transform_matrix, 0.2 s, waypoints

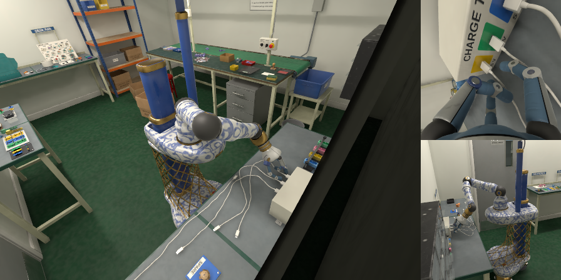R 546 136 55, 72 3 -70, -69 14 -71, 39, tips 0 28 103, 23 13 146, -24 14 146. Base. Camera 724 -497 759, -56 54 -63, 73 68 -7
matrix: -0.082 -0.694 0.715 0.546 -0.989 0.143 0.025 0.136 -0.120 -0.706 -0.698 0.055; gripper: 0.039; thumb: 0.000 0.028 0.103; index: 0.023 0.013 0.146; middle: -0.024 0.014 0.146
base: 0.000 0.000 0.000

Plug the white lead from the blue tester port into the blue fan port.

matrix: -0.080 -0.689 0.720 0.547 -0.989 0.144 0.027 0.136 -0.122 -0.710 -0.694 0.056; thumb: 0.000 0.028 0.102; middle: -0.023 0.014 0.146
